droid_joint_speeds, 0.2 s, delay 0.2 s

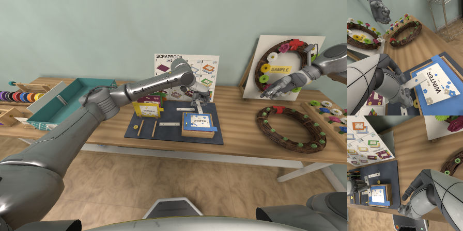R joints 40 86 -41 71 -49 89 -140, 536 -445 235, -38 85 -35, 57 -8 -82, 5, tips 16 36 135, 17 66 135, 7 47 80, -11 44 71. L joints 73 19 -59 90 80 -66 -9, 598 -170 121, -2 0 -100, -2 100 0, 6, tips 17 -35 122, 18 -66 125, 7 -49 67, -12 -46 60. Torso joints 671. Base. Head -3 48. Camera 135 -7 568, 67 -3 -75, -5 -100 0

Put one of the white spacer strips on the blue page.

[0.00, -0.01, -0.01, -0.02, 0.00, 0.01, -0.01, 0.96, 0.000, 0.000, 0.000, 0.000, 0.000, 0.000, 0.000, 0.000, 0.000, 0.000, 0.000, 0.000, -0.16, 0.23, 0.04, 0.34, 0.20, -0.11, -0.17, 1.00, 0.000, 0.000, 0.000, 0.000, 0.000, 0.000, 0.000, 0.000, 0.000, 0.000, 0.000, 0.000, 0.000, 0.000, 0.000, 0.00, 0.00, 0.00]
